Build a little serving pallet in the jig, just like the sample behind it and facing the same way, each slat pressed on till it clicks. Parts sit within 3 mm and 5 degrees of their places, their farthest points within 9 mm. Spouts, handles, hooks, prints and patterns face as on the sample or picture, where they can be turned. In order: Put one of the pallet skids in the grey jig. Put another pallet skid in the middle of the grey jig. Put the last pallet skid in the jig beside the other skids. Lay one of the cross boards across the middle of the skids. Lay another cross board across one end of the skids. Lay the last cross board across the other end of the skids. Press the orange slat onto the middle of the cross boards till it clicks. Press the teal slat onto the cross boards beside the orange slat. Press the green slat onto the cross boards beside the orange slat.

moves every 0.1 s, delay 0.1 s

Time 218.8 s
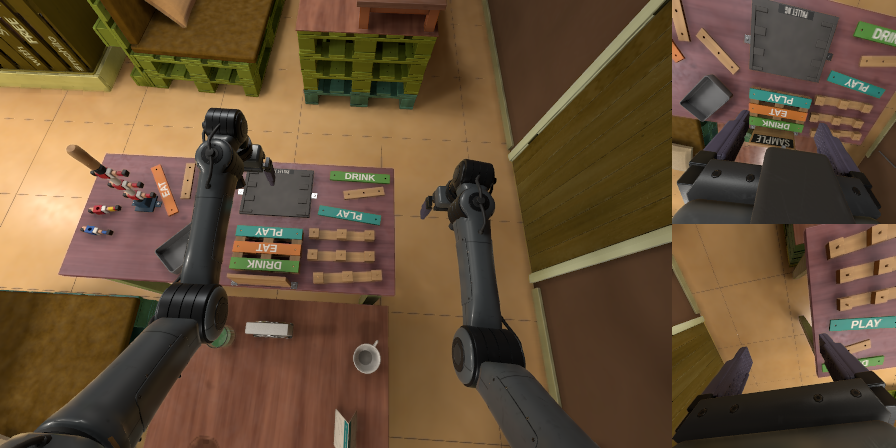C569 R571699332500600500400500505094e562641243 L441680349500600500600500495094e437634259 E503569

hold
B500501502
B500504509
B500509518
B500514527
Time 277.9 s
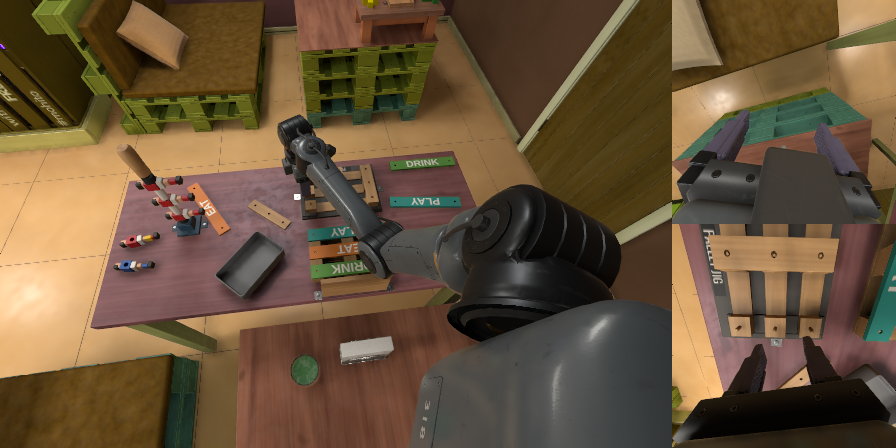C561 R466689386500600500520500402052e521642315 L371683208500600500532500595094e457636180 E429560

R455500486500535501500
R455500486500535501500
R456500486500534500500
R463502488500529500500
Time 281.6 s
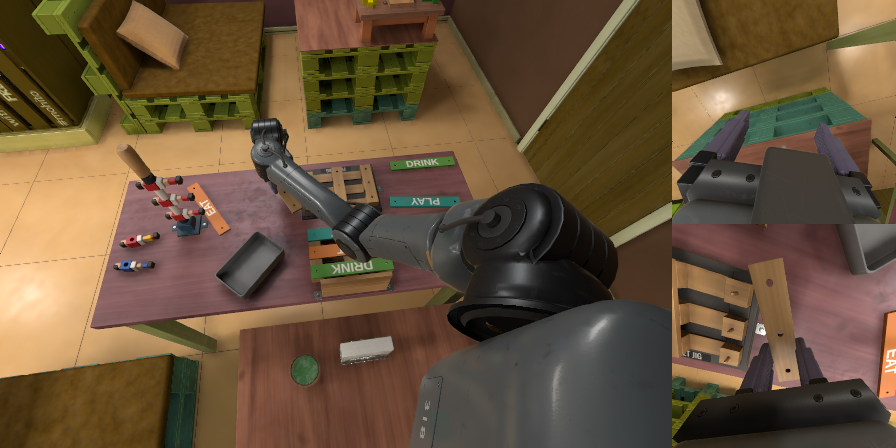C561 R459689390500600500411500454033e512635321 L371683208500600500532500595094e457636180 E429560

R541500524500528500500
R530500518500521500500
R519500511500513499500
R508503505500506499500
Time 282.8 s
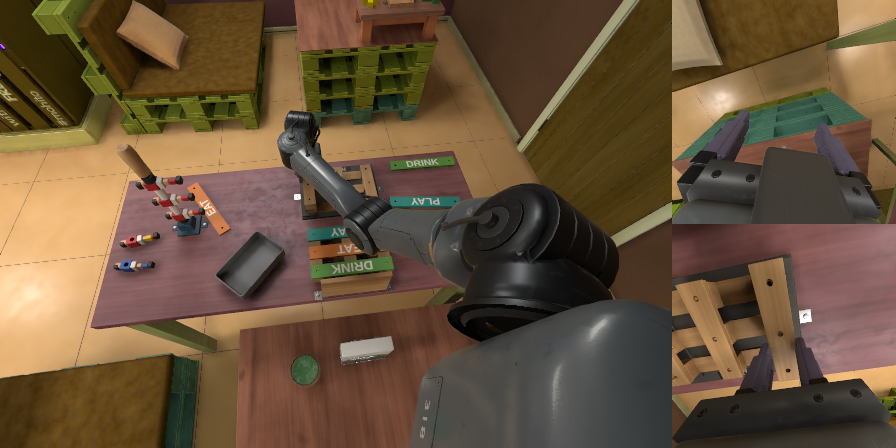C561 R474693398500600500401500486033e516635324 L371683208500600500532500595094e457636180 E429560

hold
R500501500
R501503500
R501505500
R501506500
R500505500
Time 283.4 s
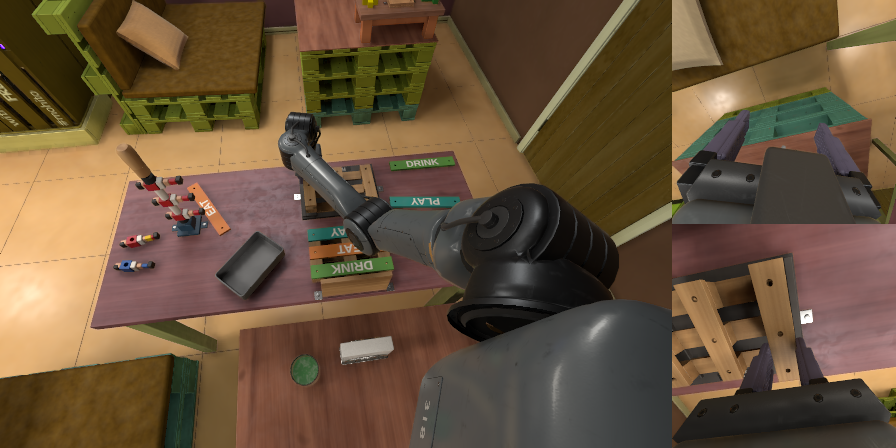C561 R474695398500600500401500486033e515635323 L371683208500600500532500595094e457636180 E429560

R500505500
hold
R501502499
hold
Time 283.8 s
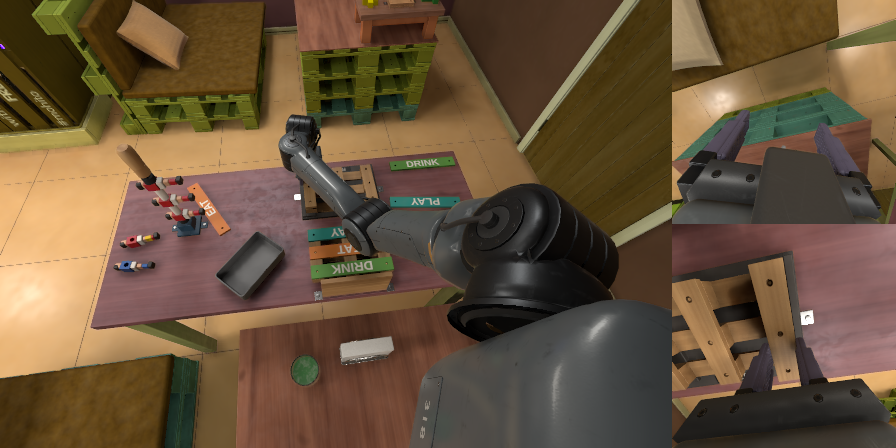C561 R474696398500600500401500486033e515635323 L371683208500600500532500595094e457636180 E429560

hold
R501505498
R501509497
R502511496
R503511496500500500500
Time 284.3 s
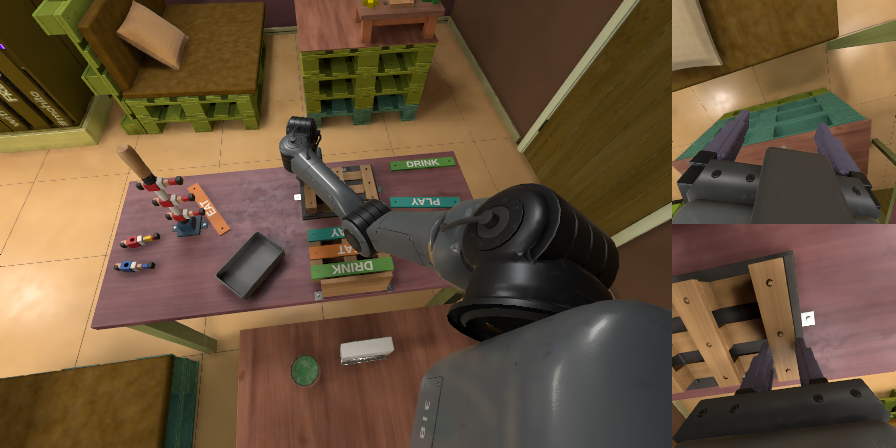C561 R474698398500600500401500486033e514636322 L371683208500600500532500595094e457636180 E429560

R503511495
R503513494
R504516493
R504518493
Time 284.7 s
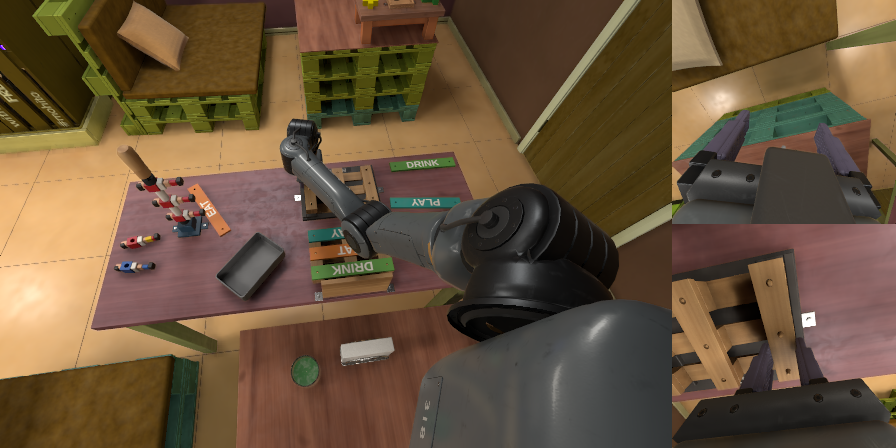C561 R474699398500600500401500486033e514636322 L371683209500600500532500595094e457636180 E429560

hold
hold
hold
R505521491
R506524489
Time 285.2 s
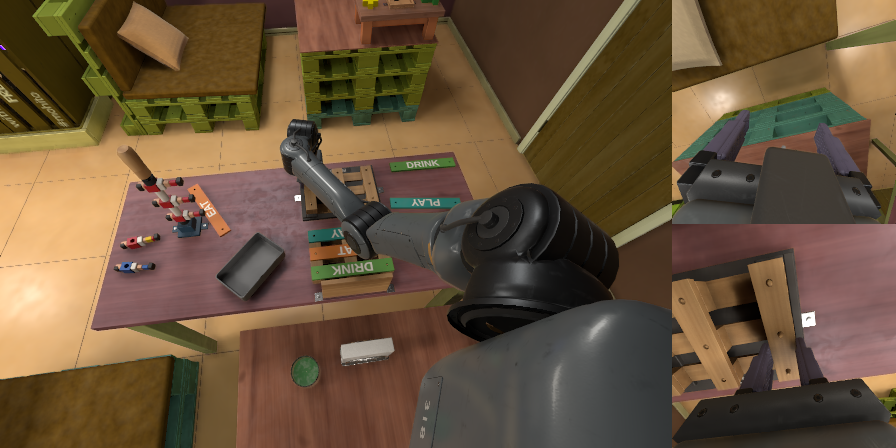C561 R474699398500600500401500486033e515636321 L371683209500600500532500595094e457636180 E429560

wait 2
R506525489
hold
R506523490500500499510
R503513494500500499505
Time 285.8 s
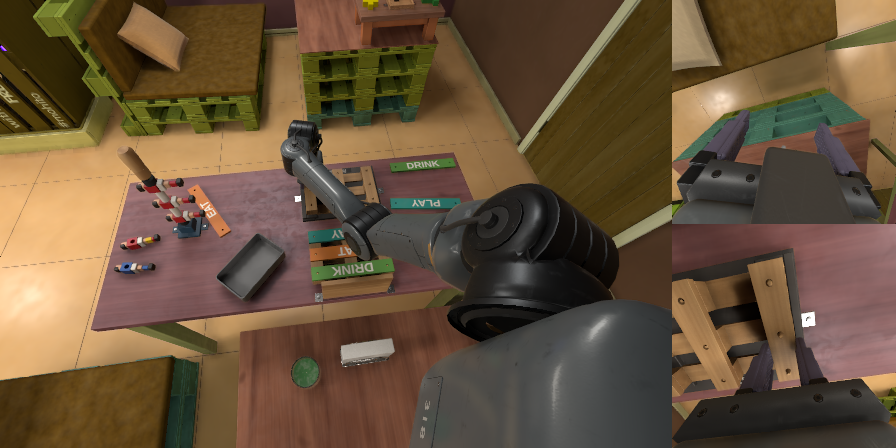C560 R474699398499600500401499486033e515637321 L371683209500600500532500595094e457636179 E429560

R501503499500500499509
R500500500
R500500500500500500500
hold
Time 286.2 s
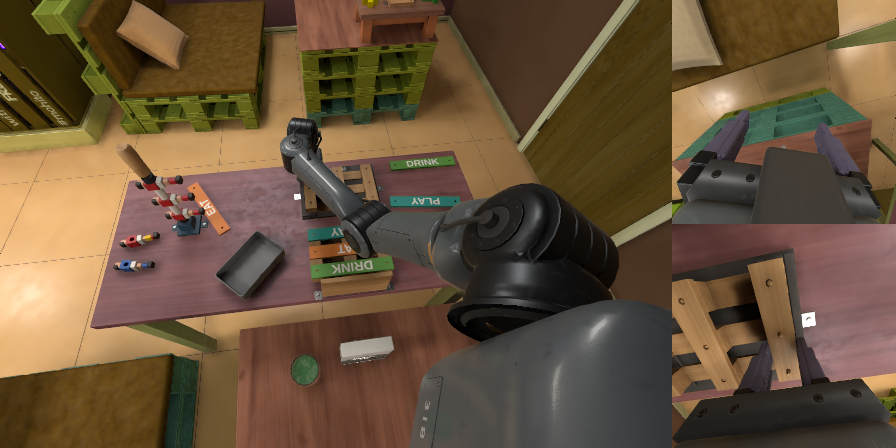C561 R474698398500600500401500486042e514636322 L371683208500600500532500595094e457636180 E429560

R500498500
R500494500
R500488500
R498481499500499500500
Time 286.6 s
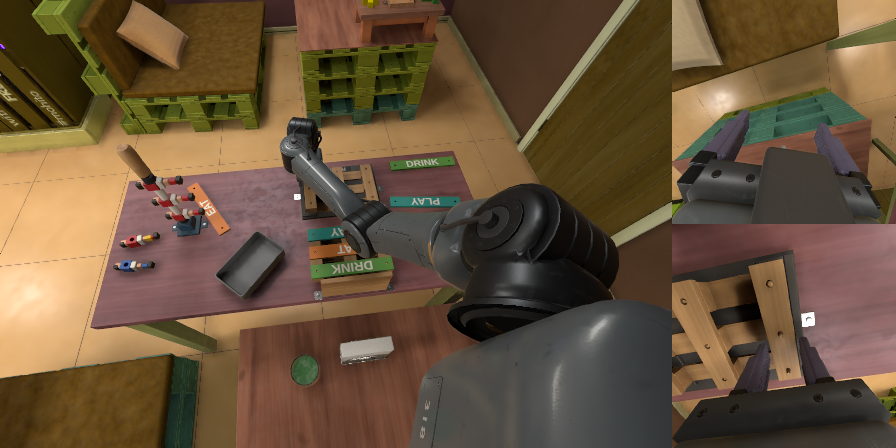C561 R474696398499600500401499486042e515636323 L371683208500600500532500595094e457636180 E429560

R494477496501498500514
R483484489503496500500
R471494481504493501500
R459500473505490501500
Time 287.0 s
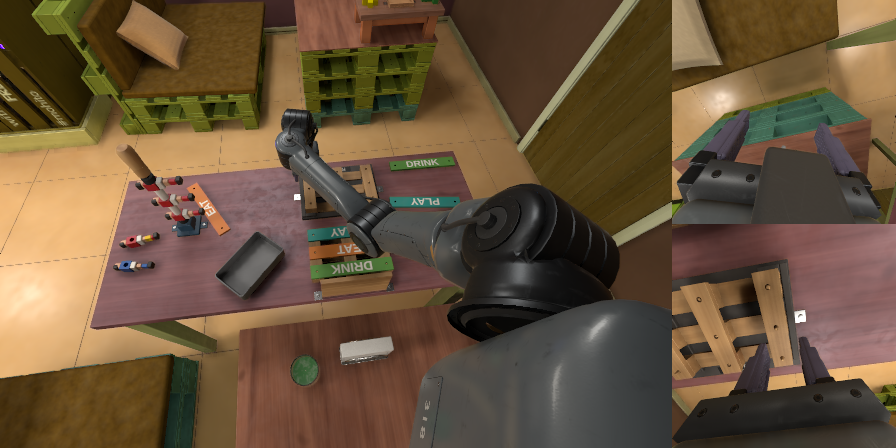C561 R469689395499600504402500481050e516637321 L372683208500600500532500595094e457636180 E429560

R452501469507488501500e483503482
R449501468507487502500e481502480
R448500468507487503500
R448500467507488503500
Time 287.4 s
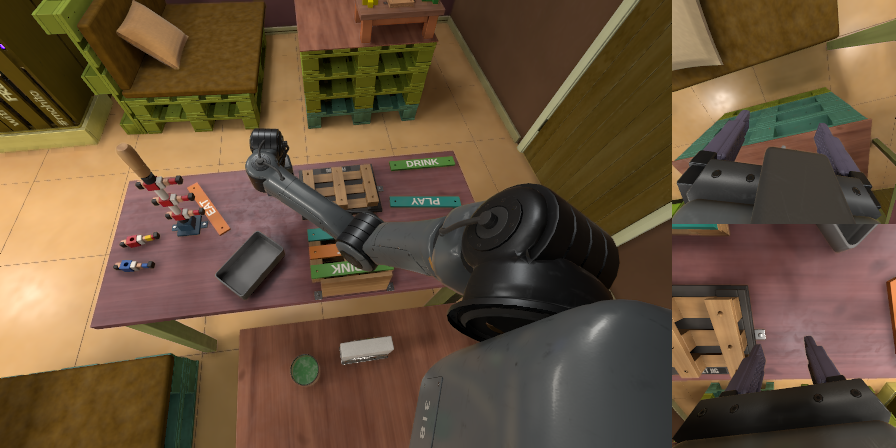C561 R448689381495599513407500464056e509638312 L371683208500600500532500595094e457636180 E429560

R449501467507488503500
R449500468507487504500
R450500468506487504500
R455501471505489504500
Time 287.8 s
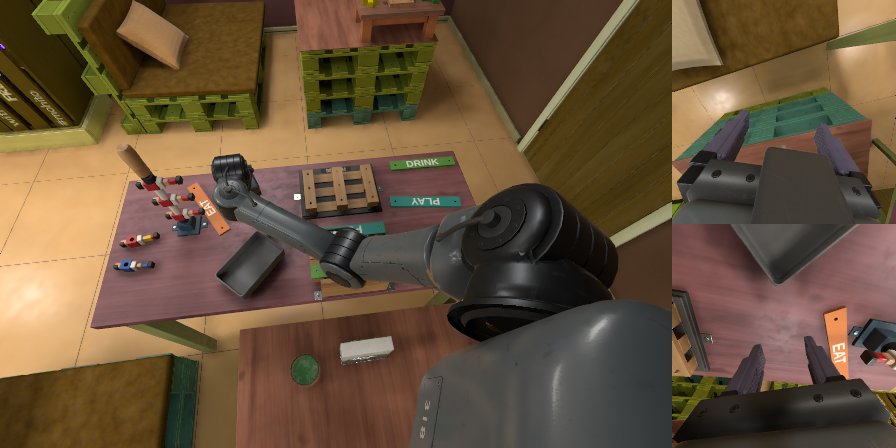C561 R425689366487597522416500446056e501637303 L371683208500600500532500595094e457636180 E429560

R463503477504491504500
R476507485503494503500
R489512492502497501500
R497513497
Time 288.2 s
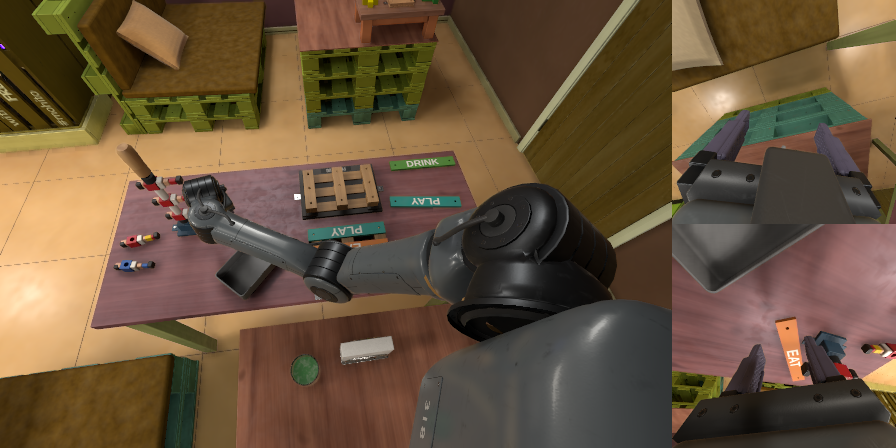C561 R411691357480595525422500437056e496635298 L371683208500600500532500595094e457636180 E429560

R499512499
R500508501
R500504501
R501502501
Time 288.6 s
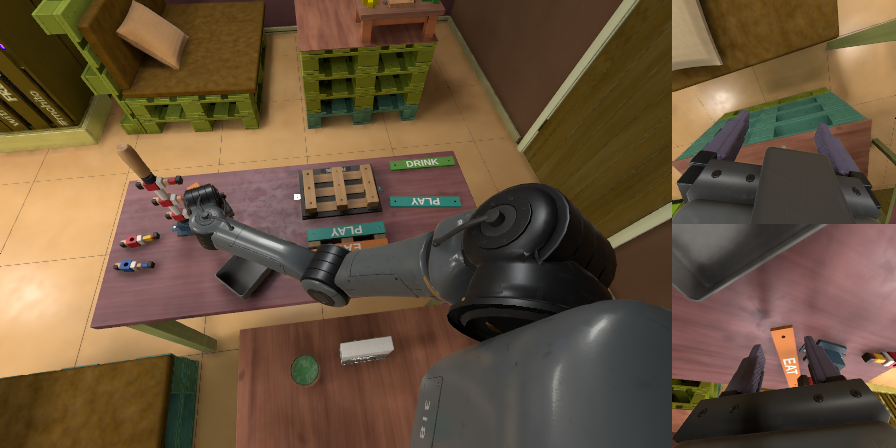C561 R411695357480595525423500437056e495635297 L371683208500600500532500595094e457636180 E429560

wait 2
R500500500
hold
R500502501
R500505502
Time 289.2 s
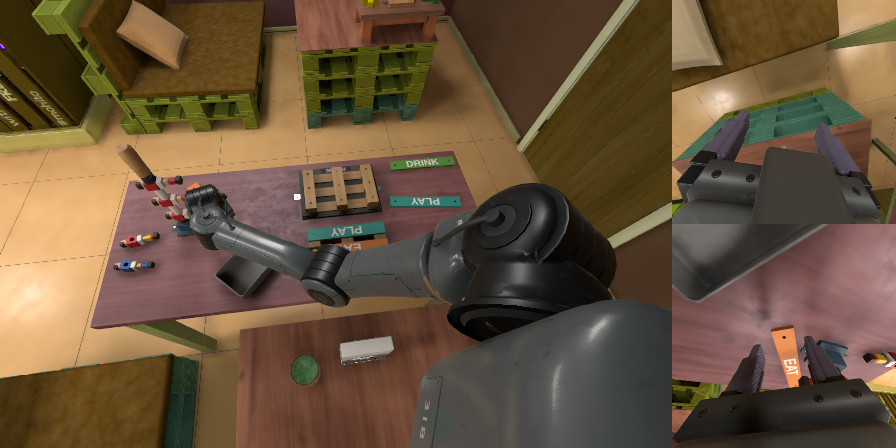C561 R411696357480595525423500437056e495635297 L371683208500600500532500595094e457636180 E429560

R498511503
R497516504
R496519505
R496518505500500500460
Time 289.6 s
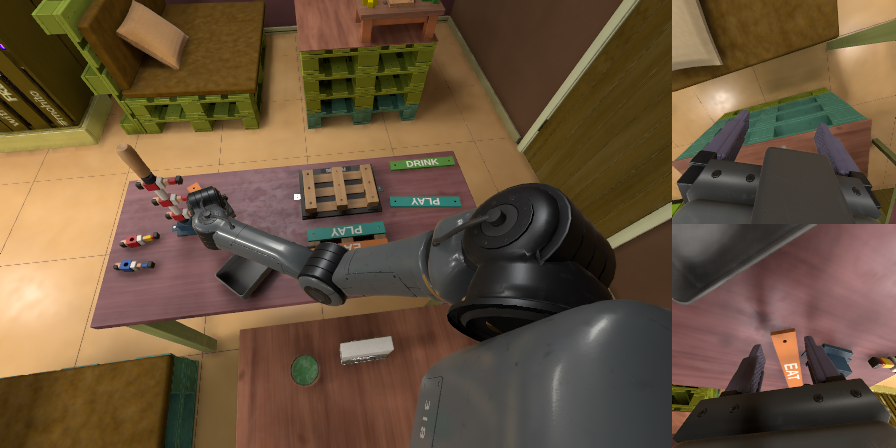C561 R410701359480595525423500437056e493633298 L371683208500600500532500595094e457636180 E429560

R497512503500500501460
R499506502500500501460
R500503500500500500500
R500501500500500500474
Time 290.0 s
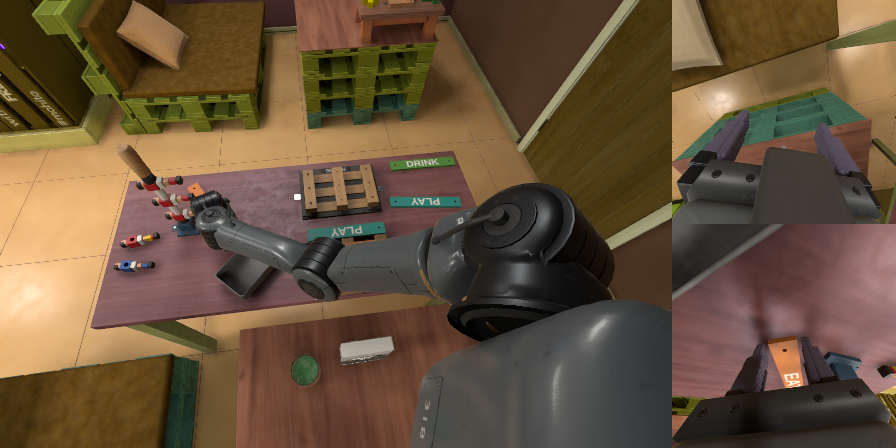C561 R409706360479594525423500437038e492632299 L371683208500600500532500595094e457636180 E429560

hold
hold
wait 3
R500497500
R501494500
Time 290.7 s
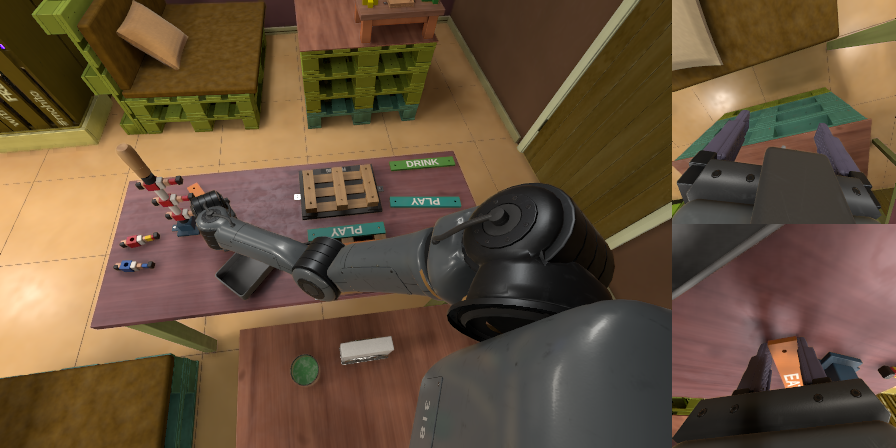C561 R409706360479594525423500437037e492632299 L371683208500600500532500595094e457636180 E429560

R502489501500499500500
R507486503500498500500
R518489506500496500500
R529493509500493500500
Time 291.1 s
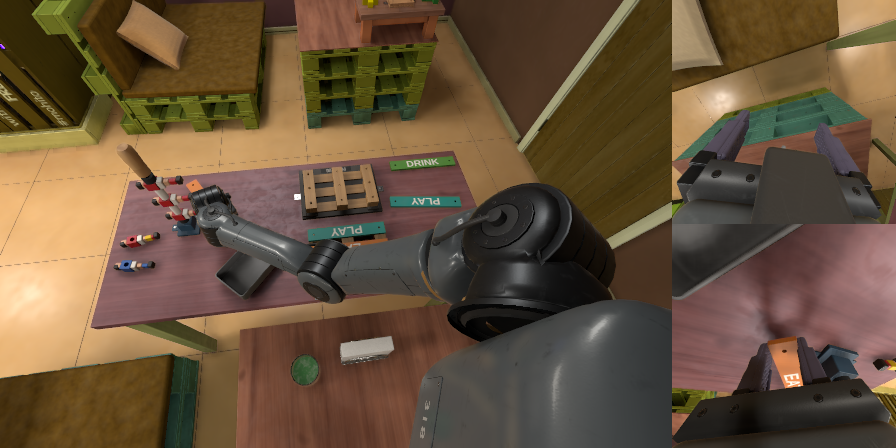C561 R413701361478595524425500434037e496636298 L371683208500600500532500595094e457636180 E429560

R539490513500490500500
R546483516500488500500
R549476516500488500500
R549472516500488500500
